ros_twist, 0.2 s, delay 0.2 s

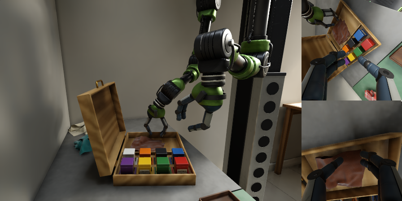R 437 63 53, 0 0 -100, -98 18 0, 40, tips 0 -29 146, 12 28 147, -12 28 147. L 374 359 222, 33 -47 -82, -47 67 -57, 30, tips 0 24 145, 12 -23 146, -12 -23 147. Base. Camera 530 827 399, -8 -97 -22, -100 9 0

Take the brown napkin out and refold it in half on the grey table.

right_twist: {linear: {x: 0.003, y: 0.001, z: -0.012}, angular: {x: 0.00, y: 0.00, z: 0.00}}
right_gripper: {position: 0.040}
right_thumb: {thumb_x: 0.000, thumb_y: 0.000, thumb_z: 0.000}
right_index: {index_x: 0.000, index_y: 0.000, index_z: 0.000}
right_middle: {middle_x: 0.000, middle_y: 0.000, middle_z: 0.000}
left_twist: {linear: {x: 0.000, y: 0.000, z: 0.000}, angular: {x: 0.00, y: 0.00, z: 0.00}}
left_gripper: {position: 0.030}
left_thumb: {thumb_x: 0.000, thumb_y: 0.000, thumb_z: 0.000}
left_index: {index_x: 0.000, index_y: 0.000, index_z: 0.000}
left_middle: {middle_x: 0.000, middle_y: 0.000, middle_z: 0.000}
cmd_vel: {linear: {x: 0.000, y: 0.000}, angular: {z: 0.00}}
